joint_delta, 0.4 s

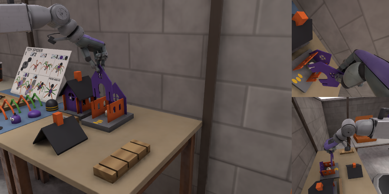R joints 34 93 188 -11 -51 -15, 690 -474 1022, -11 -35 -93, 92 -38 4, 0, tips 16 43 122, 20 57 121, 5 56 123, -8 31 78, -18 32 71. Torso joints 673. Base. Camera -149 -780 1192, 94 14 -31, 14 -99 -1

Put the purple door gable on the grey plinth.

R484492510489505517500t501514494i500493498m500494497r500500500l500500501
